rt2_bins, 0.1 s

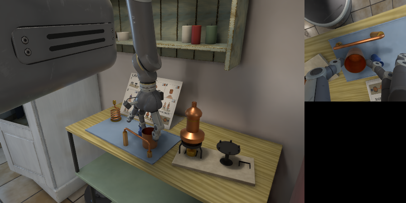R 565 31 73, 0 0 -100, 60 80 0, 59, tips 0 -43 176, 30 120 161, 0 40 178, -30 122 159. Base. Camera -84 -228 484, 87 33 -38, 34 -94 -2

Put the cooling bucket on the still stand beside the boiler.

0 128 128 128 128 128 128 183 128 129 128 128 125 130 128 126 128 128 126 129 128 128 128
